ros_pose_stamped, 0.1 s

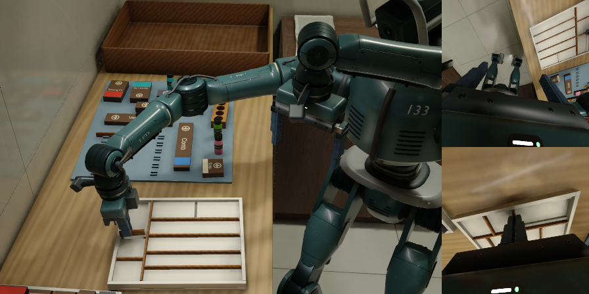R 570 -391 44, -7 8 -99, -79 -61 0, 4. L 414 -44 348, 0 0 -100, 0 -100 0, 110. Base. Camera 1110 297 956, -62 -48 -62, -61 80 0
right_pose: {position: {x: 0.5697, y: -0.3912, z: 0.0443}, orientation: {x: -0.895, y: 0.442, z: 0.049, w: 0.022}}
right_gripper: {position: 0.0037}
left_pose: {position: {x: 0.4145, y: -0.0440, z: 0.3478}, orientation: {x: 1.000, y: 0.001, z: 0.000, w: 0.000}}
left_gripper: {position: 0.1100}
base: {forward: 0.0000, left: 0.0000, turn_left: 0.000}

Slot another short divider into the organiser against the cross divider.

right_pose: {position: {x: 0.5695, y: -0.3910, z: 0.0384}, orientation: {x: -0.896, y: 0.442, z: 0.038, w: 0.016}}
right_gripper: {position: 0.0000}
base: {forward: 0.0002, left: 0.0001, turn_left: 0.000}
